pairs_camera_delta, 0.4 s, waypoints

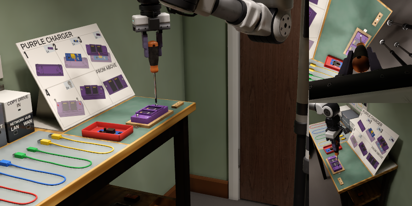R -5 -160 1638, 6 96 29, 96 -13 23, 32. Camera 518, -5 -96 -29

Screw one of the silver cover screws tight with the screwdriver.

position x=-2 y=+0 z=-4 rotation rx=-2.7 ry=-54.0 rz=-16.1 grip=-10
